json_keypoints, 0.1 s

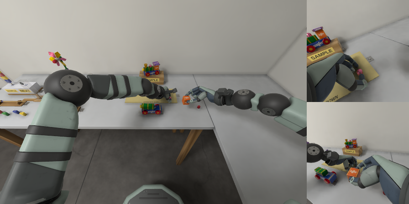R 501 -163 104, -1 82 -57, 100 2 1, 13, tips 12 22 104, 13 57 105, 6 38 53, -8 36 47. L 597 -103 9, 0 -54 -84, -100 0 0, 14, tips 14 -20 91, 14 -58 92, 5 -37 62, -8 -34 56. Base. Head 0 47. Camera 134 -2 474, 68 0 -73, 0 -100 0
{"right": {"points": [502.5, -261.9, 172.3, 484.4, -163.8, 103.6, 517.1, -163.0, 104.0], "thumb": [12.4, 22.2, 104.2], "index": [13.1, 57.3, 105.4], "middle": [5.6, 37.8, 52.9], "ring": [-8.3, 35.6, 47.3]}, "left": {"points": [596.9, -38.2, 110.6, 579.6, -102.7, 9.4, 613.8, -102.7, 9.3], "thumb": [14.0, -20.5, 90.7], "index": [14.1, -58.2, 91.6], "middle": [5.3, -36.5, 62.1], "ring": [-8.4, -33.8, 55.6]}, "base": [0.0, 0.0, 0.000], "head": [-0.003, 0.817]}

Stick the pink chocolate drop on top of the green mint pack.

{"right": {"points": [502.5, -261.8, 172.4, 490.8, -163.6, 103.8, 510.8, -163.1, 104.0], "thumb": [13.5, 37.9, 99.4], "index": [15.2, 41.0, 100.4], "middle": [5.7, 37.9, 52.8], "ring": [-8.3, 34.9, 48.0]}, "left": {"points": [596.1, -39.2, 103.8, 578.5, -103.5, 2.5, 612.8, -103.7, 2.5], "thumb": [14.5, -20.6, 90.2], "index": [14.1, -58.5, 91.4], "middle": [5.4, -36.6, 61.5], "ring": [-8.4, -33.8, 55.7]}}
